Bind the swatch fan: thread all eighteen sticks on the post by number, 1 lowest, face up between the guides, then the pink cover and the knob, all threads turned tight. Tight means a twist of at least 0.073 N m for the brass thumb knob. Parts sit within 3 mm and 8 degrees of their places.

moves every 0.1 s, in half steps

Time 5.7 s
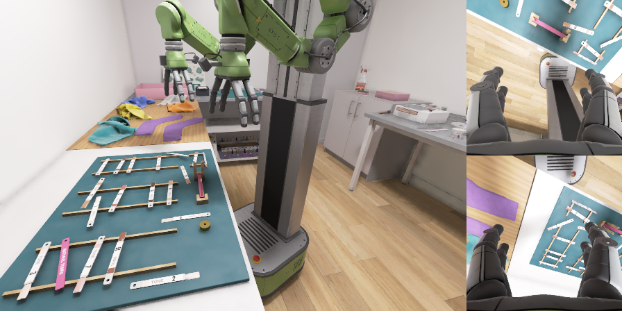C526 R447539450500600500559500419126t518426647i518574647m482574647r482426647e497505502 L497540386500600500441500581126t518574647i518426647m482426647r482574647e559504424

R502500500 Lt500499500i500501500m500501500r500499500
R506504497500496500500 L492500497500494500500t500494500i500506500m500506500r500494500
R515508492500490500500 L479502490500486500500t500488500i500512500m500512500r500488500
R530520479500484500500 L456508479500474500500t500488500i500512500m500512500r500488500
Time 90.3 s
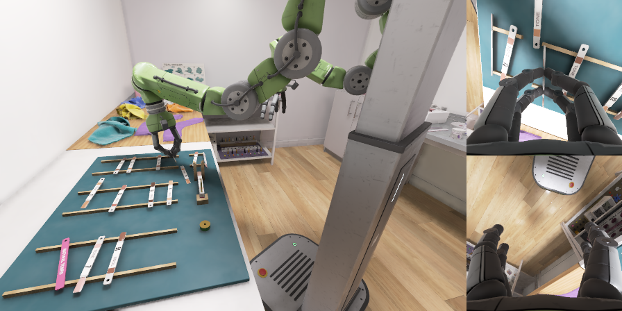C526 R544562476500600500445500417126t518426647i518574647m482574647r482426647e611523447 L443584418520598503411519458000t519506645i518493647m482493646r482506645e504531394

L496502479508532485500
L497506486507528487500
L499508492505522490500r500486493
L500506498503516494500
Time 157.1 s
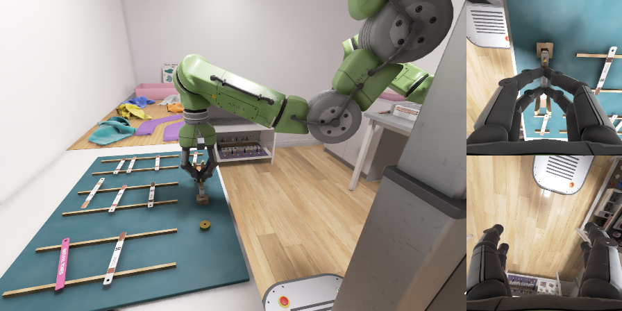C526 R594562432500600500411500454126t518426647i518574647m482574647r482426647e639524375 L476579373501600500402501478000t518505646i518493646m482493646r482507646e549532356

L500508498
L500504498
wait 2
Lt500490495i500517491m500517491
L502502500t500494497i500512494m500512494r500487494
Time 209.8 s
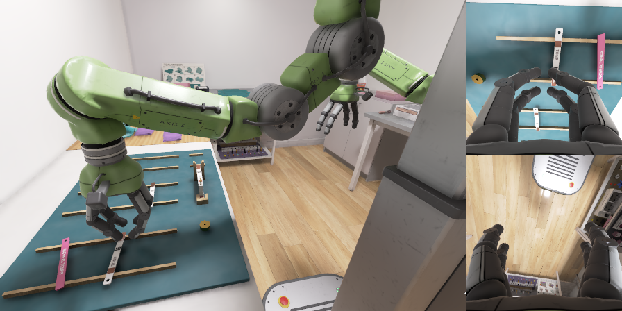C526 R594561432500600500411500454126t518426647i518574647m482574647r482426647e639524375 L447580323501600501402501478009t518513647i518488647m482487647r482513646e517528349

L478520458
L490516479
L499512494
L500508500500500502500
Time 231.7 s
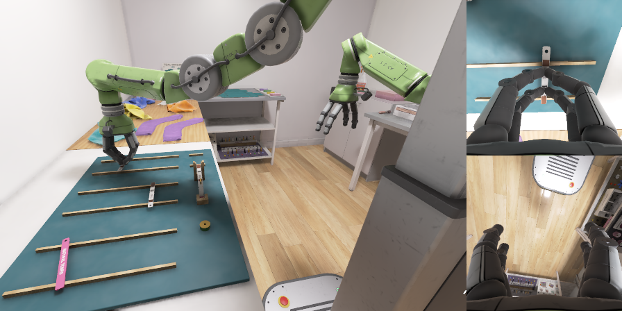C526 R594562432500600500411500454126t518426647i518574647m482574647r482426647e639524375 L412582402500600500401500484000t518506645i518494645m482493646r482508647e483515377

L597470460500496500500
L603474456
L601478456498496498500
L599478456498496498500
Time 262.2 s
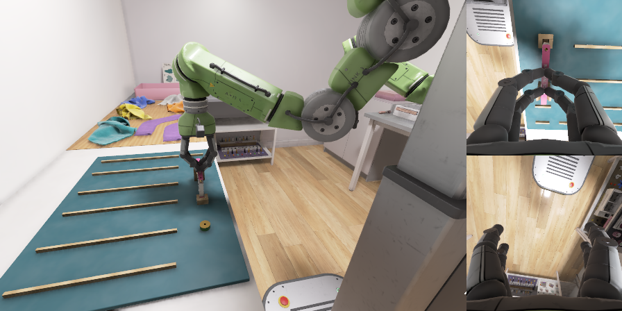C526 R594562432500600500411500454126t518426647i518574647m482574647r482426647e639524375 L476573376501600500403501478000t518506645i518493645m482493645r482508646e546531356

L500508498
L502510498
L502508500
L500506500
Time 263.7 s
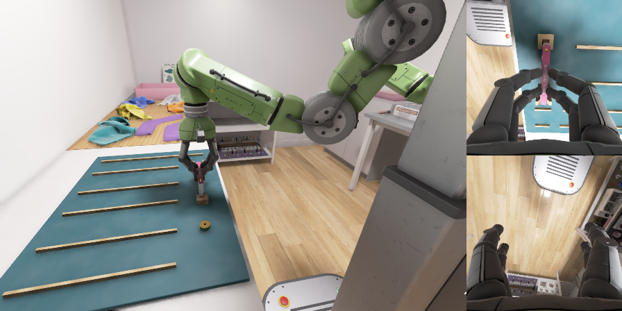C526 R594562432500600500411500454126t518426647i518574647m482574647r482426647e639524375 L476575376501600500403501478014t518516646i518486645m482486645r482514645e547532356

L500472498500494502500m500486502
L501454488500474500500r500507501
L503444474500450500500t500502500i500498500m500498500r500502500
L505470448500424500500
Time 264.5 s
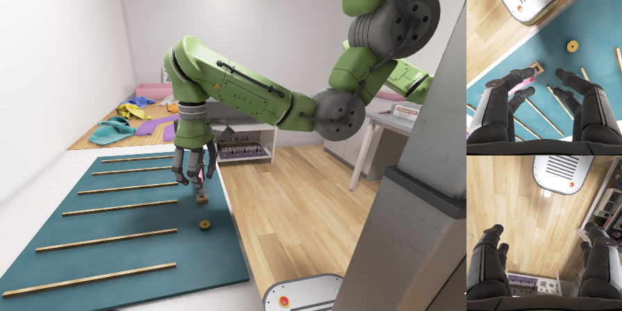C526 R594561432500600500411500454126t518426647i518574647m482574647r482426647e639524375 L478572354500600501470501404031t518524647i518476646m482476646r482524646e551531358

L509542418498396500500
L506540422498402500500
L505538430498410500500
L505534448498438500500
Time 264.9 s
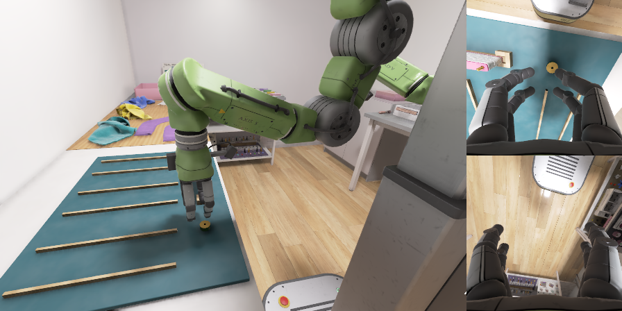C526 R594561432500600500411500454126t518426647i518574647m482574647r482426647e639524375 L479581339500600501539501408031t518524647i518476646m482476646r482524646e550535361

L504530464498468500500
L502522482498488500500
L501512494
L502506500
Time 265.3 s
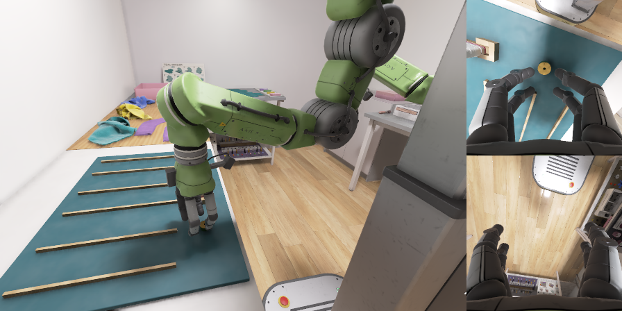C526 R594561432500600500411500454126t518426647i518574647m482574647r482426647e639524375 L479585335500600500547500412031t518524647i518476646m482476646r482524646e550537361

L502504500
L502504500
hold
hold
hold
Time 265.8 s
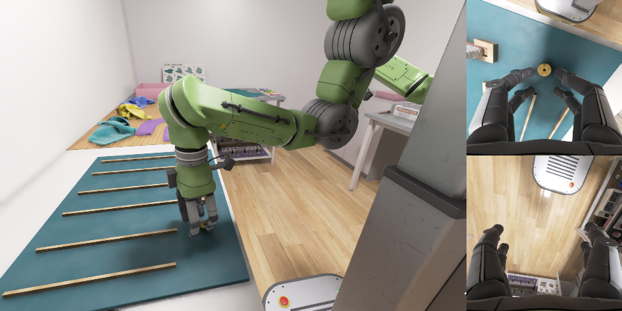C526 R594561432500600500411500454126t518426647i518574647m482574647r482426647e639524375 L480586335500600500547500412031t518524647i518476646m482476646r482524646e550537361

L500508498
L500516498
L500518500
L502516500
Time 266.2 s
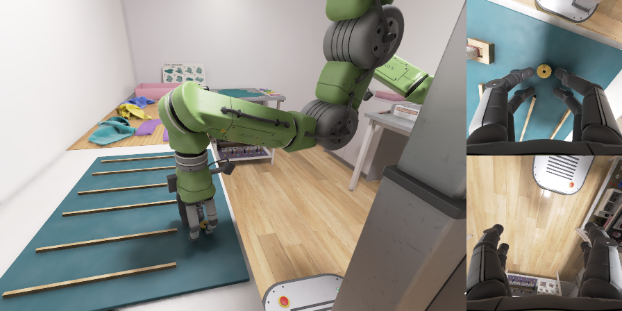C526 R594561432500600500411500454126t518426647i518574647m482574647r482426647e639524375 L479589335501600500547500412031t518524647i518476646m482476646r482524646e550538361

L502508500
hold
hold
Lt500495500i500504500m500504500r500496500
hold
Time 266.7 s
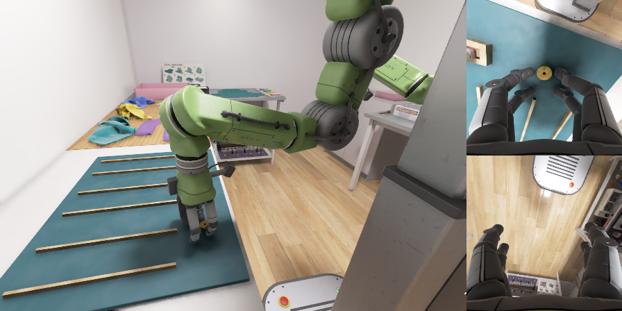C526 R594562432500600500411500454126t518426647i518574647m482574647r482426647e639524375 L480590335500600500547500412030t518523647i518477646m482476646r482523646e551538361

Lt500495500i500504500m500504500r500496500
Lt500495500i500504500m500504500r500496500
Lt500495500i500504500m500504500r500496500
Lt500495500i500504500m500504500r500496500
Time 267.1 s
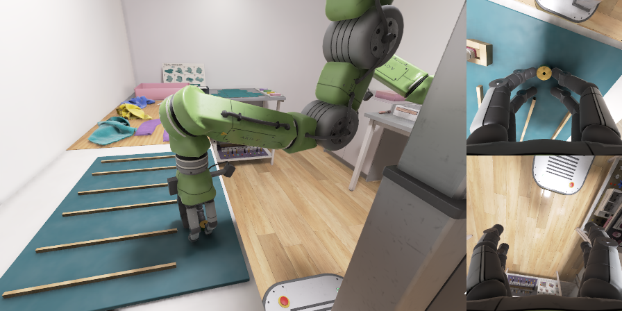C526 R594561432500600500411500454126t518426647i518574647m482574647r482426647e639524375 L480590335500600500547500412020t518517647i518481647m482481646r482518646e551538361

Lt500501500i500499500m500504500r500496500
Lm500504500r500496500
L500502500m500504500r500496500
Lm500504500r500496500
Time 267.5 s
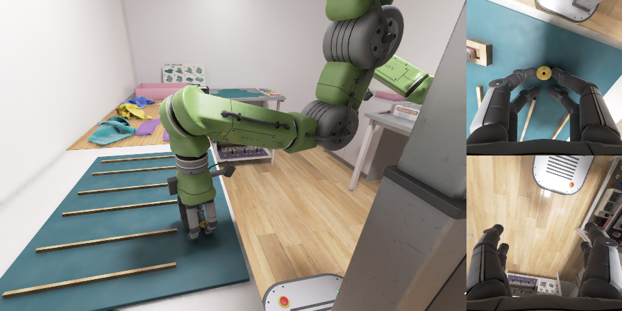C526 R594561432500600500411500454126t518426647i518574647m482574647r482426647e639524375 L480590335500600500547500412021t518518647i518480646m482486646r482514646e551538361

Lm500504500r500496500
Lm500505500r500496500
Lm500505500r500495500
Lm500505500
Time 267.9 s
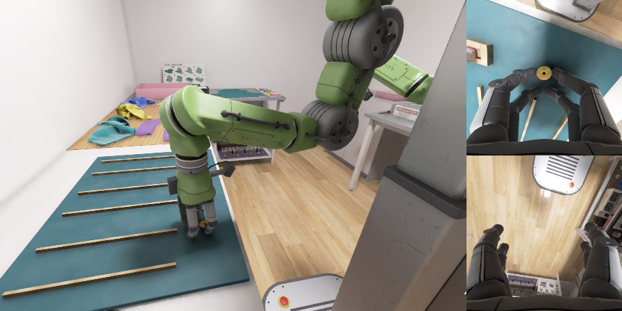C526 R594562432500600500411500454126t518426647i518574647m482574647r482426647e639524375 L479589336500600500547500412022t518518647i518480646m482488647r482510646e551538361

Lm500506500r500495500
Lm500506500r500496500
Lm500507499
Lt500493498i500508498m500510496r500493497
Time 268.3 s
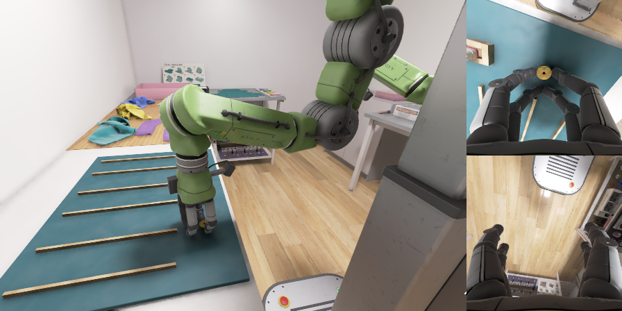C526 R594562432500600500411500454126t518426647i518574647m482574647r482426647e639524375 L479589336500600500547500411022t518518647i518480646m482490648r482505647e551538361

Lt500487495i500517494m500518490r500485492
Lt500483493i500524490m500524486r500478487
Lr500479488
Lm500522488
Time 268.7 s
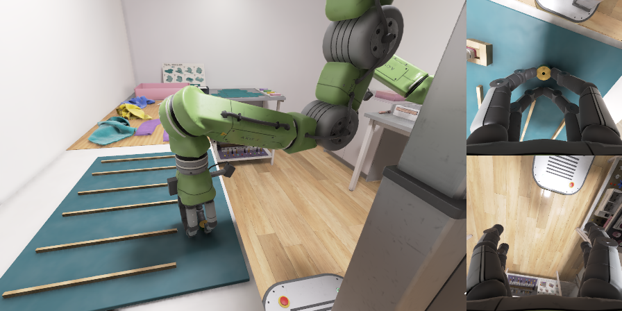C526 R594561432500600500411500454126t518426647i518574647m482574647r482426647e639524375 L479590335500600500547500412017t518515646i518482646m482493646r482504646e551538361

hold
hold
L502496498
L502490500500498500500
L502480504500484500500
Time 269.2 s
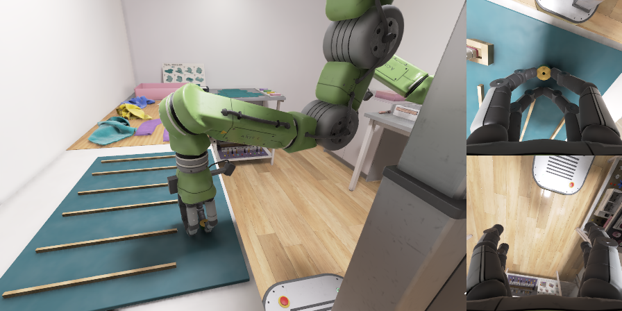C526 R594561432500600500411500454126t518426647i518574647m482574647r482426647e639524375 L480588335501600500549500413016t518515646i518483646m482493646r482504646e551538361

L501472508500466502500
L502464518500440502500
L505460529502420500500
L506460535502412500500
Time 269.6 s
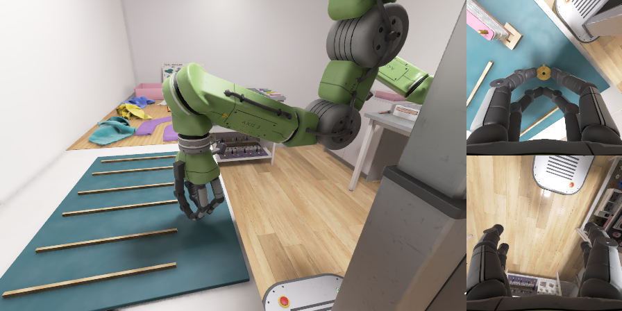C526 R594561432500600500411500454126t518426647i518574647m482574647r482426647e639524375 L480580340500600500584500446016t518515646i518483646m482493646r482504646e552537361

L506462539500408500500
L506464541500408498500
L508464543502408500500
L508462543502406500500
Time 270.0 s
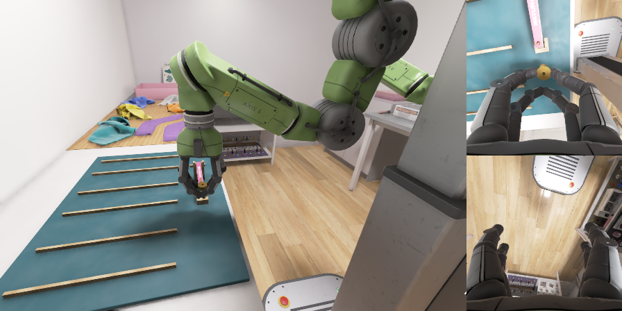C526 R594562432500600500411500454126t518426647i518574647m482574647r482426647e639524375 L482572350500600499599500513016t518515646i518483646m482493646r482504646e553537359

L506464541502408500500
L506470537502414500500
L507476531502426500500
L505484525502452500500
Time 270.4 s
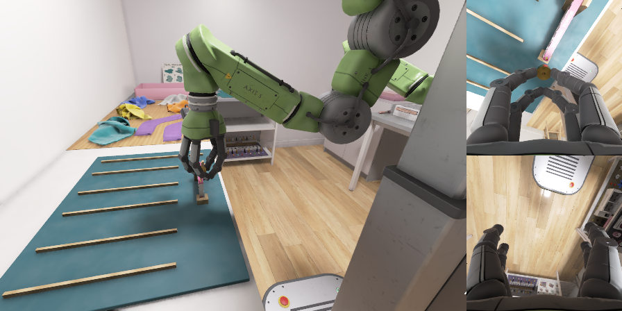C526 R594562432500600500411500454126t518426647i518574647m482574647r482426647e639524375 L483566357500600500575501566016t518515646i518483646m482493646r482504646e554532358

L504494517500476500500
L501500508500490500500
L500504502
hold
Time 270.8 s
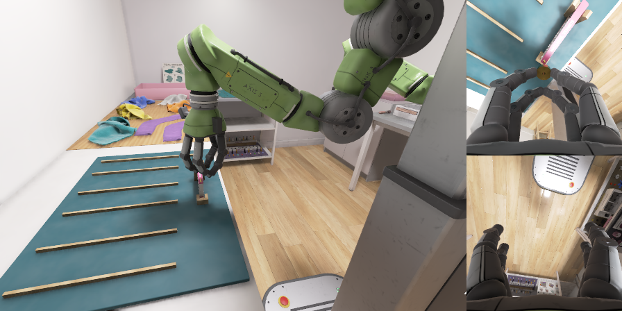C526 R594562432500600500411500454126t518426647i518574647m482574647r482426647e639524375 L483566359500600500570500571016t518515646i518483646m482493646r482504646e554532357

L500502500
hold
L502502498
hold
hold
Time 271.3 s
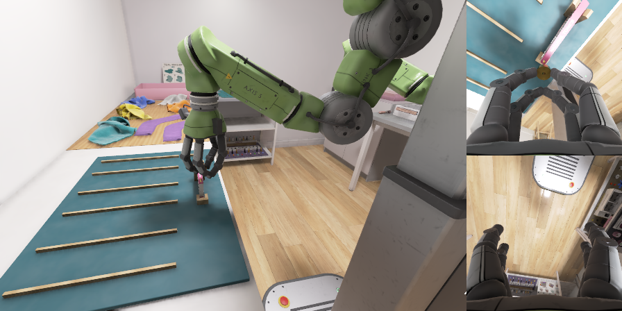C526 R594562432500600500411500454126t518426647i518574647m482574647r482426647e639524375 L483567359500600500570500571016t518515646i518483646m482493646r482504646e554532357

hold
hold
L498508504
L493516507
L493518505
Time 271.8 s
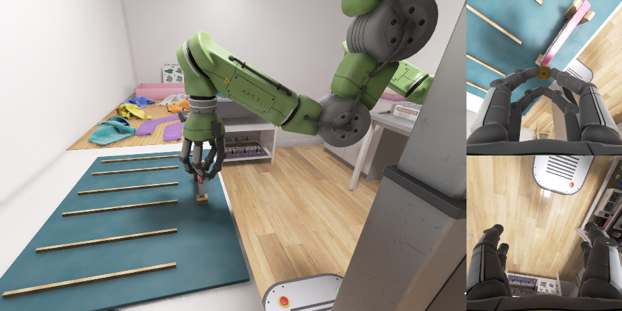C526 R594561432500600500411500454126t518426647i518574647m482574647r482426647e639524375 L482569360500600500570500571016t518515646i518483646m482493646r482504646e554534357

L498518502
L500516500
L500514500
L502512500
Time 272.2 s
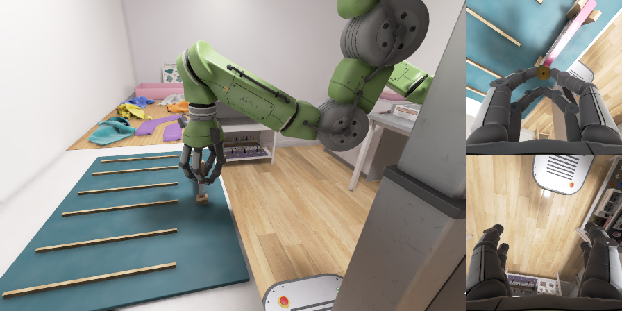C526 R594561432500600500411500454126t518426647i518574647m482574647r482426647e639524375 L482573360500600500570500571016t518515646i518483646m482493646r482504646e554536357

L502510500
L500508498
L500506498
hold
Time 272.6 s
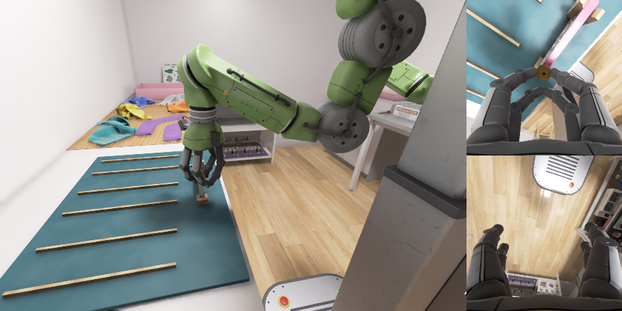C526 R594562432500600500411500454126t518426647i518574647m482574647r482426647e639524375 L482574360499600500570501571016t518515646i518483646m482493646r482504646e554537357

hold
hold
L498504496500522498500
L495504493500548498500
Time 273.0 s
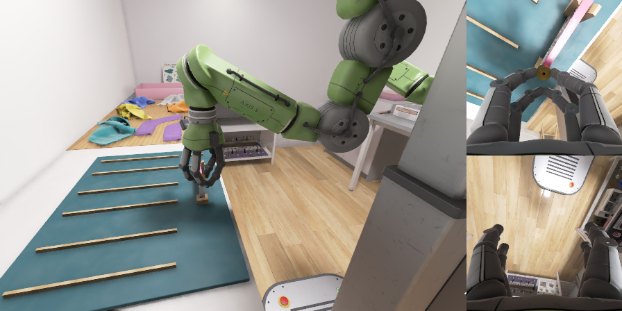C526 R594562432500600500411500454126t518426647i518574647m482574647r482426647e639524375 L481574360500600500578500562016t518515646i518483646m482493646r482504646e554537357

L491504493500576500500
L487504493498596500500
L486504495498604500500
L484504498500608500500
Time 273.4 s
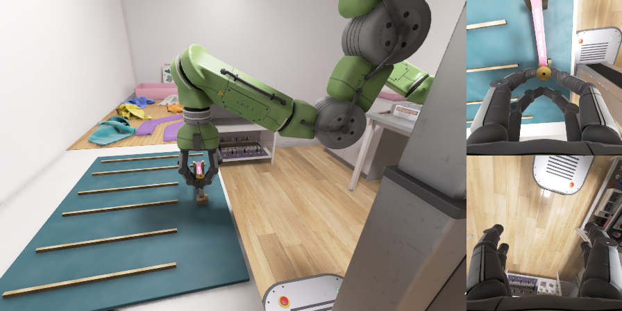C526 R594562432500600500411500454126t518426647i518574647m482574647r482426647e639524375 L478574359499600500600501497016t518515646i518483646m482493646r482504646e552535357

L484504502500608500500
L485504505498608500500
L487504507498608500500
L489504511498608500500
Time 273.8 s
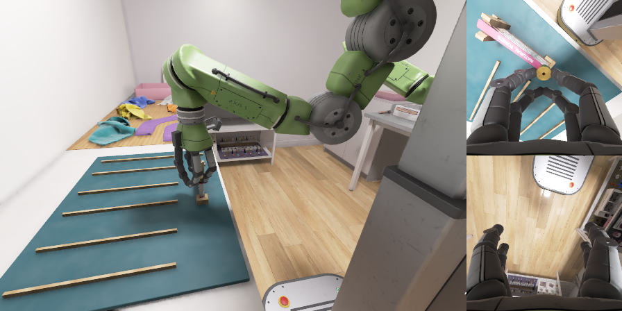C526 R594562432500600500411500454126t518426647i518574647m482574647r482426647e639524375 L475574360500600500567500426016t518515646i518483646m482493646r482504646e549533357

L491504513500606500500
L495504514500608500500
L498504516500608500500
Re500502500 L500504516500608500500e504480496
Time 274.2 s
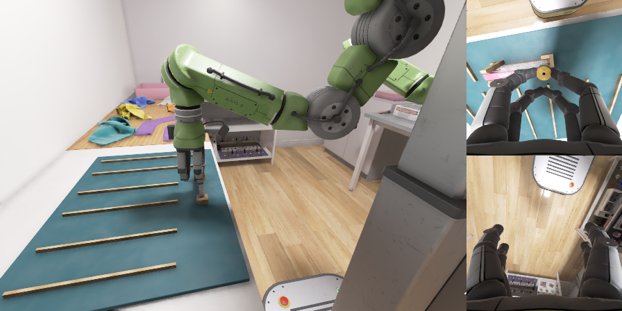C526 R594562432500600500411500454126t518426647i518574647m482574647r482426647e639524375 L474574363500600500494500400016t518515646i518483646m482493646r482504646e548530357

L504504517500608500500
L508504515500606502500
L511504513500606502500
L513504511500608500500
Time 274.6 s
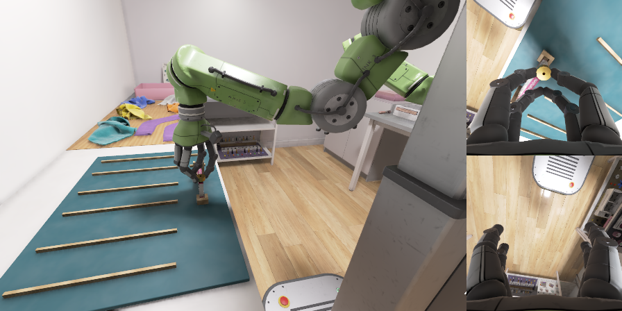C526 R594562432500600500411500454126t518426647i518574647m482574647r482426647e639524375 L475574367500600500424500435016t518515646i518483646m482493646r482504646e549526356

L515504508500608500500
L517504506500608500500
L518504502500608500500
L518504500500608500500
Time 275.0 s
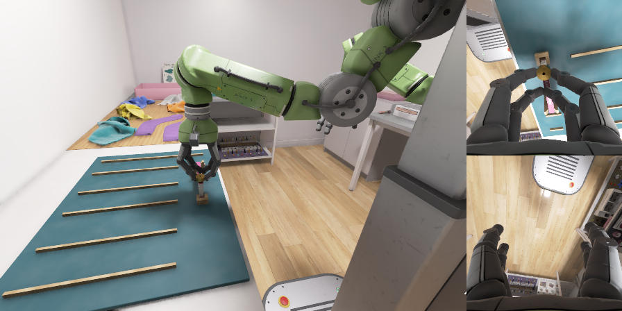C526 R594562432500600500411500454126t518426647i518574647m482574647r482426647e639524375 L478574368500600500400500509016t518515646i518483646m482493646r482504646e553522355

L519504496500608500500e518500498
L519504492500608498500e518508498
L517504490500608498500e516506500
L513504487500608498500e514502501
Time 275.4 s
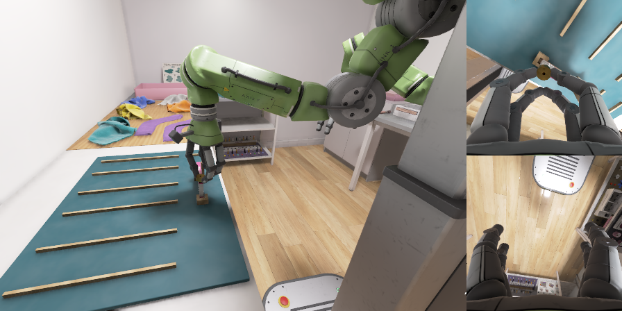C526 R594562432500600500411500454126t518426647i518574647m482574647r482426647e639524375 L482574366500600499437500578016t518515646i518483646m482493646r482504646e556523355

L510504485500608500500e512504503
L508504483500608500500e510506503
L506504483500608498500e506502505
L502504482500604498500e501494506
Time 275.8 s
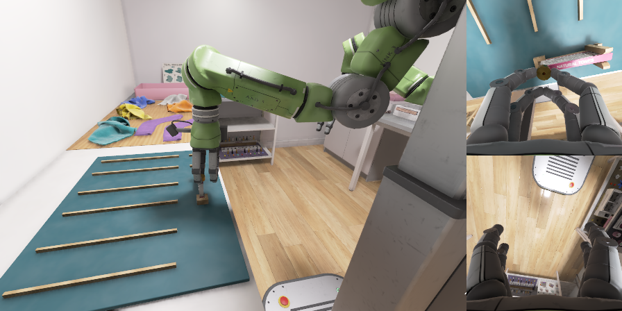C526 R594561432500600500411500454126t518426647i518574647m482574647r482426647e638525375 L483574363499600500513500599016t518515646i518483646m482493646r482504646e558523356

L499504486500584498500
L499504490498562500500
L501504494498534500500
L500504496500512498500
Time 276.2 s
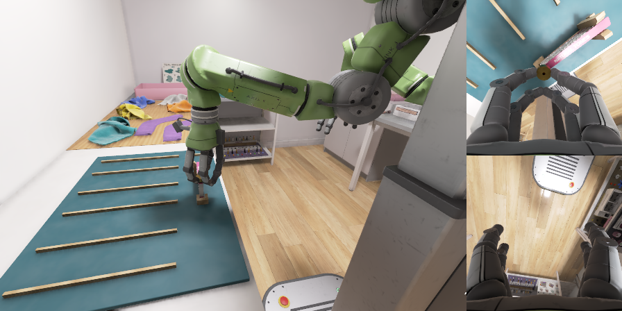C526 R594561432500600500411500454126t518426647i518574647m482574647r482426647e638524375 L482574361499600500548500587016t518515646i518483646m482493646r482504646e559521356

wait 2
Lt500489496i500517494m500517492r500484492
Lt500496499i500506499m500506498r500494498
Lt500501500i500499500m500499500r500501500
Lt500501500i500499500m500499500r500501500
Lt500502500i500498500m500499500r500502500
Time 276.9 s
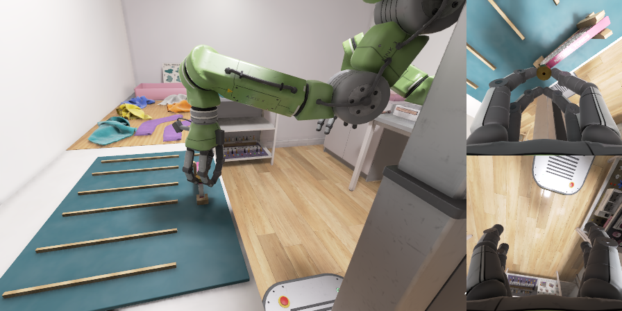C526 R594562432500600500411500454126t518426647i518574647m482574647r482426647e638524375 L482575361500600500549500587020t519517646i518481646m482491647r482505646e558521356

Lt500502500i500498500m500498500r500502500
Lt500506500i500494500m500493500r500507500
Lt500509500i500492500m500486499r500515500
Lt500506500i500494500r500516500
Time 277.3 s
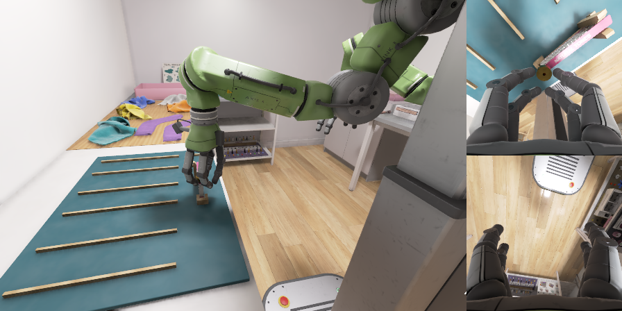C526 R594561432500600500411500454126t518426647i518574647m482574647r482426647e638524375 L482575361500600500549500587030t519523646i518476646m482486647r482511646e558521356

Lt500502500i500498500m500491500
L502500500500496500500t500498500i500502500
L502500502500478500500
L503500506500454500500t500499500m500499500
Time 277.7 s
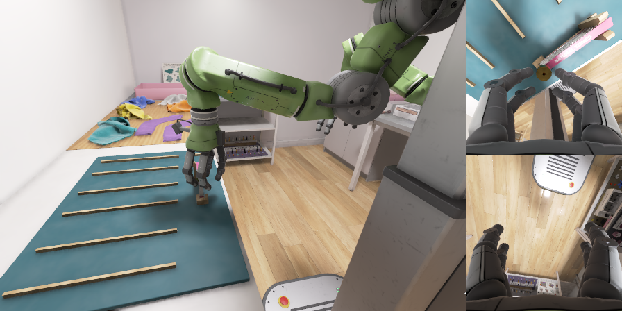C526 R594561432500600500411500454126t518426647i518574647m482574647r482426647e638524375 L483575362500600500542500591033t519524646i518475646m482477647r482523646e558522356

L503500510500428500500
L501498514500406500500
L498498516500396500500
L496500516500394500500
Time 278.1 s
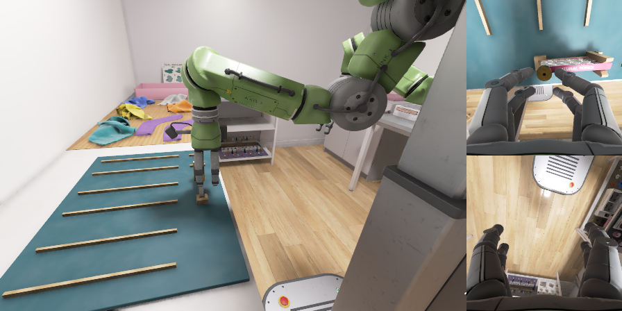C526 R594561432500600500411500454126t518426647i518574647m482574647r482426647e638524375 L483575364500600500479500598032t519524646i518476646m482477646r482523646e558525355

L492500515500394500500
L491498513500394500500
L489498509500394500500
L485500507500394500500
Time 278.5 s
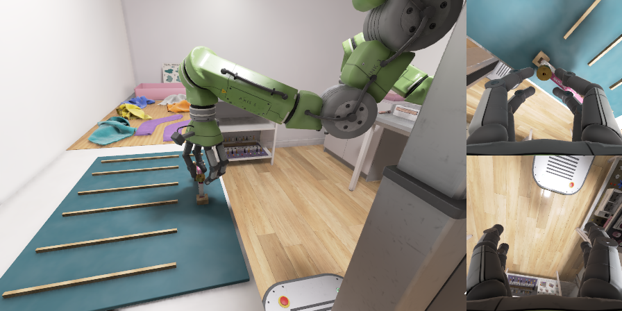C526 R594561432500600500411500454126t518426647i518574647m482574647r482426647e638524375 L481575367500600500415500553032t519524646i518476646m482477646r482523646e554529355

L484500502500394500500
L484498500500396500500
L484498498502394500500
L486500495500394500500
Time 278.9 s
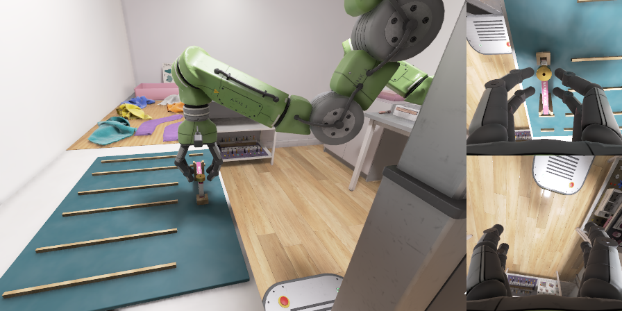C526 R594561432500600500411500454126t518426647i518574647m482574647r482426647e638524375 L477575368500600500403500476032t519524646i518476646m482477646r482523646e550533356

L487500491500394500500
L489498489500396500500
L492498485500396500500
L494500483500394500500e494504501
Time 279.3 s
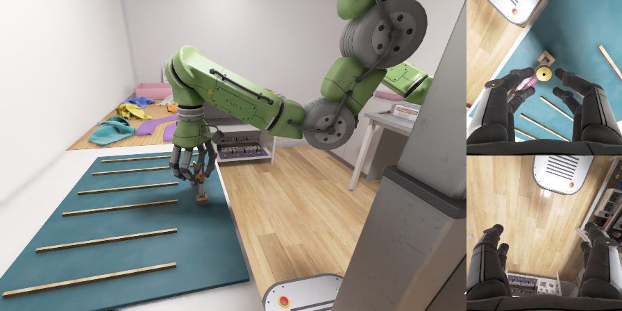C526 R594561432500600500411500454126t518426647i518574647m482574647r482426647e638524375 L474575365500600500449500414032t519524646i518476646m482477646r482523646e547536357

L498500484500394500500e500498502
L500500484500396500500e502498502
L504498482500394500500e504500500
L508498483500394500500e508500501
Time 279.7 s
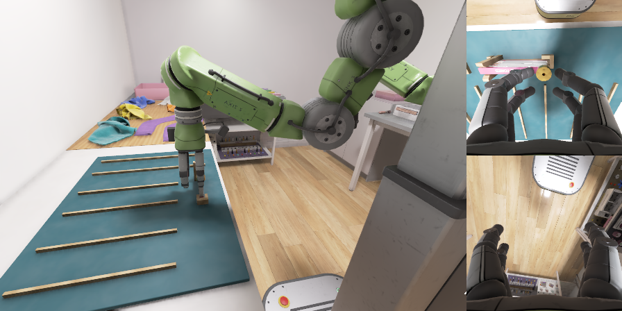C526 R594561432500600500411500454126t518426647i518574647m482574647r482426647e638524375 L474575362500600500526500404032t519524646i518476646m482477646r482523646e547536357

L510500485500396500500e510500501
L513500489500396500500e512500501
L515498492500394500500e514502501
L515498492500394500500e514500499
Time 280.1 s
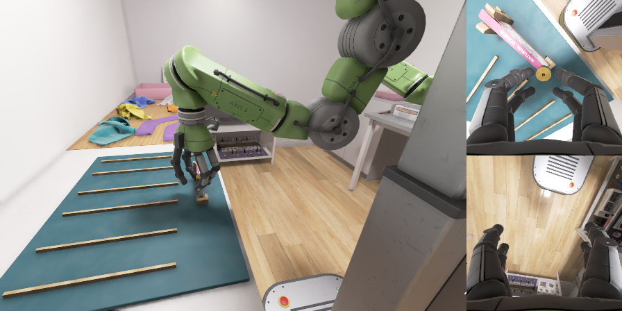C526 R594562432500600500411500454126t518426647i518574647m482574647r482426647e638524375 L476575359500600500587500451032t519524646i518476646m482477646r482523646e549536357

L517500496500394500500e516500500
L516500498500398500500e516498500
L514500499500416500500
L510498501500440500500
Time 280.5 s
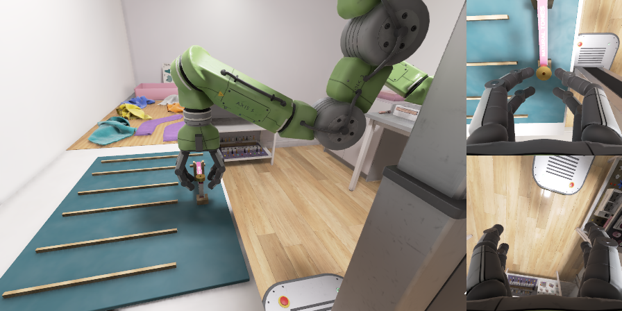C526 R594561432500600500411500454126t518426647i518574647m482574647r482426647e638524375 L480575359500600500598500522032t519524646i518476646m482477646r482523646e553536357

L506498503500468500500
hold
hold
hold
hold
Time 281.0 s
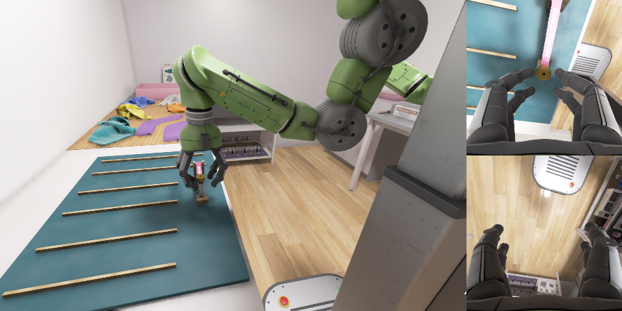C526 R594562432500600500411500454126t518426647i518574647m482574647r482426647e638524375 L480575359500600500593500536032t519524646i518476646m482477646r482523646e553536357

Lt500496500i500504500m500505500r500496500
hold
Lt500496500
Lt500496500i500504500m500505500r500496500
